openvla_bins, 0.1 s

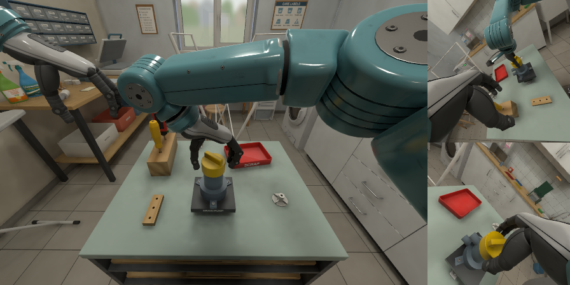R 1 50 375, 0 82 58, 99 -10 14, 70, tips 15 4 124, 24 89 125, 6 89 126. L -253 -61 316, 0 82 57, -91 24 -35, 64, tips 15 -7 125, 24 -86 126, 6 -86 125. Base. Head 0 35. Camera 1283, 0 -82 -57

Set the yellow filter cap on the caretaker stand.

128 128 127 128 128 128 167 128 132 128 128 124 128 128 124 128 128 128 128 128 128 128 170 128 128 128 128 128 128 128 128 128 128 128 128 128 128
